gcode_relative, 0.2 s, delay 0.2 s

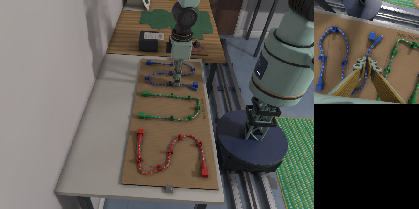R 594 172 23, 0 0 -100, -6 100 0, 6. Camera 677 1101 757, 0 -72 -70, -100 -4 4

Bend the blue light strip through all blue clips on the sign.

G91 G1 X0.3 Y0.0 Z0.6 A0.0 B0.0 C0.0 S0.4
